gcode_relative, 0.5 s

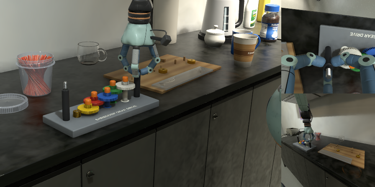R 346 278 82, 0 0 -100, 33 94 0, 12, tips 0 -14 131, 13 7 132, -13 6 131. Base. Camera -505 1048 447, 69 -64 -34, -67 -74 3

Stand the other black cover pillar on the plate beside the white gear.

G91 G1 X0.0 Y0.0 Z0.0 A0.0 B0.0 C0.0 S29.8
M100 (thumb) 0.0 -17.0 3.0
M100 (index) 17.6 10.2 4.7
M100 (middle) -17.6 10.5 4.5
